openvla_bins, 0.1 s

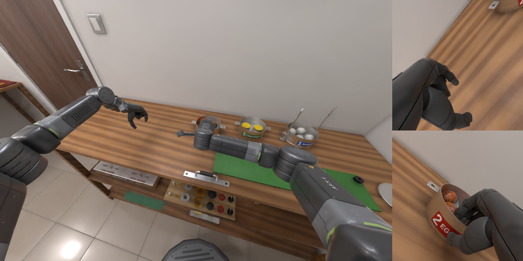R 45 11 725, 8 38 92, 17 -91 37, 18, tips 15 31 124, 21 64 125, 4 63 125, -12 64 122, -27 66 110. L -294 -40 691, -1 73 68, -57 55 -60, 35, tips 15 -12 124, 15 -81 125, 6 -43 74, -10 -40 66, -21 -39 60. Base. Head -6 39. Camera 541, 1 -73 -68

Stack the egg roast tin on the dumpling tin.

128 128 128 128 128 128 26 128 130 128 128 126 128 128 126 128 128 126 128 128 126 128 128 128 128 128 128 128 94 128 128 128 128 128 128 128 128 128 128 128 128 128 128 128 128 128 128 128 128
